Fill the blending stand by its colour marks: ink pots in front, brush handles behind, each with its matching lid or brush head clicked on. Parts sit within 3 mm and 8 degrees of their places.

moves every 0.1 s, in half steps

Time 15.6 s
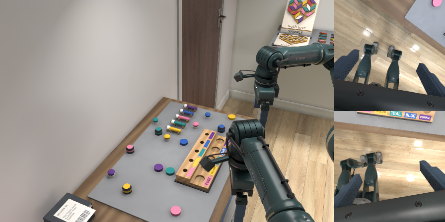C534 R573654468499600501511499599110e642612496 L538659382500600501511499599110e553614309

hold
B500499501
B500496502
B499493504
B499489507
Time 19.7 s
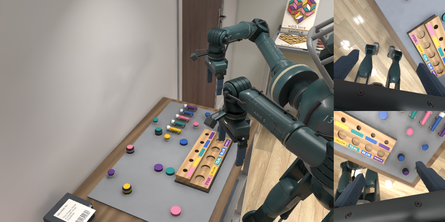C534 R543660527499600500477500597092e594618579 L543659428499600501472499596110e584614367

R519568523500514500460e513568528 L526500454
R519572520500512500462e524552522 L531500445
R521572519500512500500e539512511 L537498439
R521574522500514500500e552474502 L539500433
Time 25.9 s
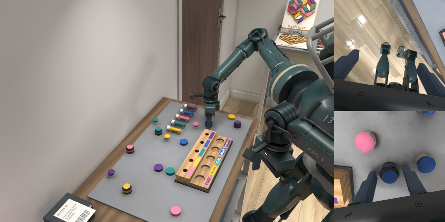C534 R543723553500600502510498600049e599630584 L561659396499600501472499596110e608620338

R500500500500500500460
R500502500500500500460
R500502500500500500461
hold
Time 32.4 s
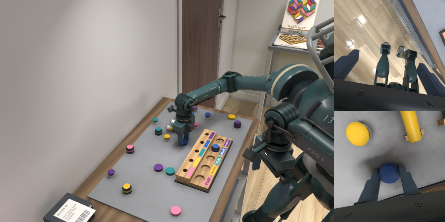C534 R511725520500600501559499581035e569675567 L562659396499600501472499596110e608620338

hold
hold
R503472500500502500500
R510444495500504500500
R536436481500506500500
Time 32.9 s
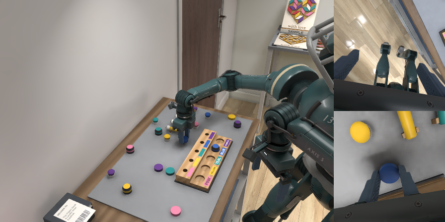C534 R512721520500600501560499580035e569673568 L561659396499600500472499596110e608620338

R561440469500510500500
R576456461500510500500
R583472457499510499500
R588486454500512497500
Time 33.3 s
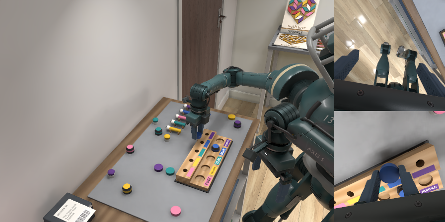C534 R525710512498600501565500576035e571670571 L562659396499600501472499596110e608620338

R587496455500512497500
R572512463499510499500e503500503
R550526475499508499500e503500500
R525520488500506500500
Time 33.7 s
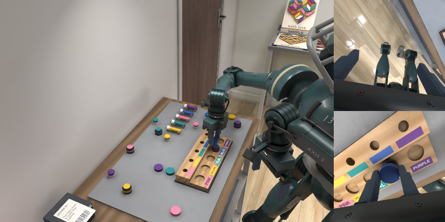C534 R543711503499600501572500570035e572670571 L562659396499600501472499596110e608620338

hold
R501502499
hold
R500502500
R500510500
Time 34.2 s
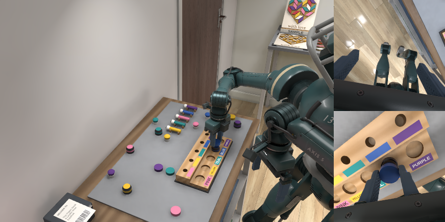C534 R544712502499600501572500569035e572671571 L561659396499600500472499596110e608620338

R499520501
R499524501
R500524500
R500524500
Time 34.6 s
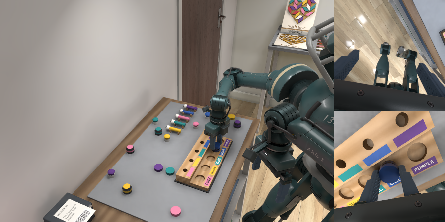C534 R544717503499600501572500569035e573672571 L562659396499600501472499596110e608620338

R500522503
R502530504
R502536504
R502536504
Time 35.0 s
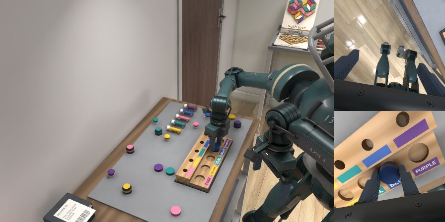C534 R544718503497600500572502569035e574672572 L562659396499600501472499596110e608620338

hold
hold
hold
R501514501
R500502500500500497513
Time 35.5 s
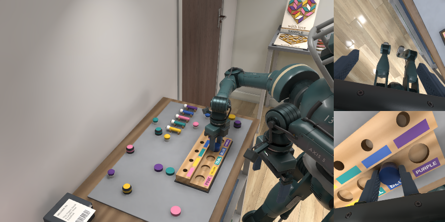C534 R544718503498600501572501569035e573672572 L562659396499600501472499596110e608620338

R501500499500500497500
hold
hold
hold
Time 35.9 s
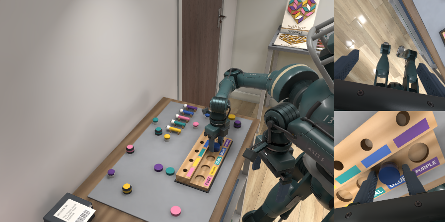C534 R544718503499600501572500569048e573672571 L562658396499600501472499596110e608620338

hold
R500480500
R500462500
R499472501
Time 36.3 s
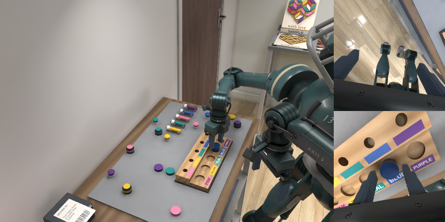C534 R544713502499600500572500569048e572671571 L562659396499600500472499596110e608620338

hold
hold
R500500500500500500465
hold
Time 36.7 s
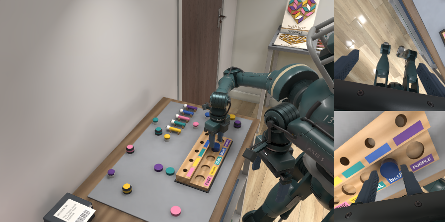C534 R544713503499600501572500569042e572671571 L562659396499600500472499596110e608620338

hold
hold
hold
hold
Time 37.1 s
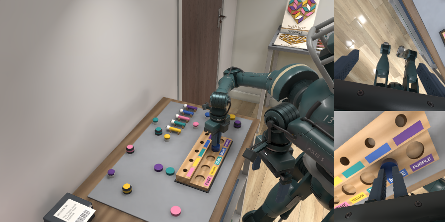C534 R544713503499600501572500569013e572671571 L562659396499600501472499596110e608620338

hold
hold
R500508500
R500516500
R501522501
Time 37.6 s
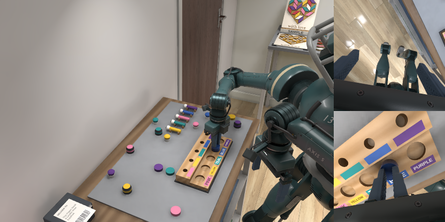C534 R544714503499600501572500569013e572671571 L562659396499600501472499596110e608620338

R501526501
R502536504
R503544506
R503544506
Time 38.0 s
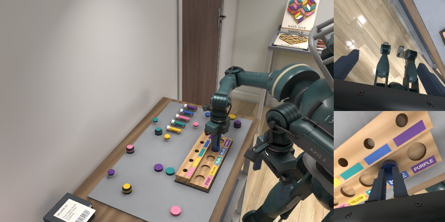C534 R544715503497600500572502569013e573671572 L562659395499600501472499596110e608620338

hold
hold
R501512501
R499486501501502496500
R493474507501510499500
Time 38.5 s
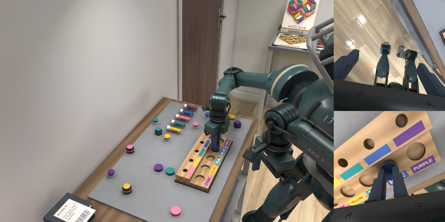C534 R544714503500600500573500569013e572671571 L561659396500600500472499596110e608620338

R488470516503522503524
R483482525503530503500
R480492531501534501500
R482498532503534503500
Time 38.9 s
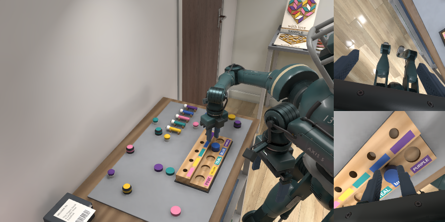C534 R540710508498600502585500552034e574667574 L561658396499600501472499596110e608620338

R482498529503534503500
R482498529503536503500
R482500532503536500500
R482502532503534500500
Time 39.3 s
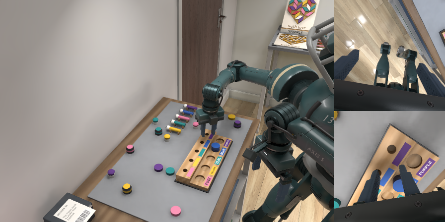C534 R536709515498600505596501527037e576664576 L562659396499600501472499596110e608620338

R482502529504534501500
R483500531504534501500
R482500532503534500500
R483502531503536500500
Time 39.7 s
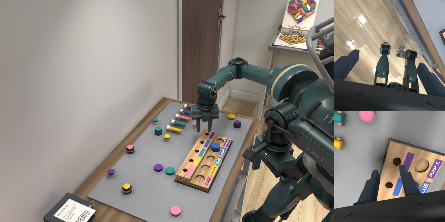C534 R532709522500600508600500501037e578662577 L562659396499600501472499596110e608620338

R482502529503536500500
R482500529504534501500
R483500531504534501500
R483500531504534498500
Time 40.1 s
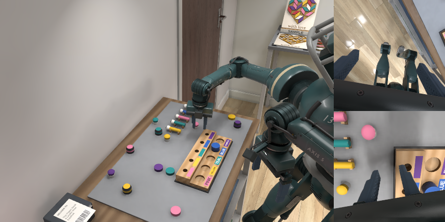C534 R528710529502599510596501474037e579661578 L561659396499600501472499596110e608620338

R483502531503534497500
R483502531503534500500
R483502531503534500500
R482502529504534498500
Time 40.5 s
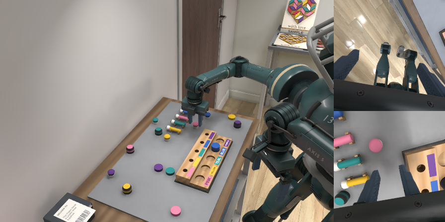C534 R525710536506599511586501449037e579661578 L562659396499600501472499596110e608620338

R483500528503536497500 L500500500
R484500529503536497500
R483502531503534500500
R483502531503534500500
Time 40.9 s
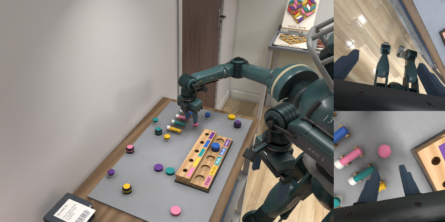C534 R521710542510599511569501428037e578662578 L562659396499600501472499596110e608620338

R483500531503534497500
R483500528503534497500
R483502528503534497500
R483502528501534499500
